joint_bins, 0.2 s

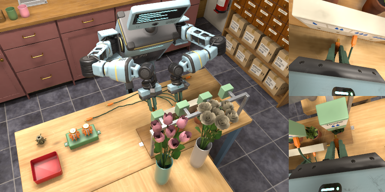R joints 144 36 -94 92 -92 83 -127, 618 -179 189, 43 3 -90, 7 -100 0, 14. L joints 136 19 -102 108 -105 80 -87, 529 39 46, 42 2 -91, 4 -100 0, 14. Torso joints 343. Base. Camera 1289 -518 1172, -59 25 -76, 37 93 2

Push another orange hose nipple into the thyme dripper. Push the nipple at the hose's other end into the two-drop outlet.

127 127 128 122 128 128 125 0 128 129 128 125 128 128 127 0 128 128 128 128
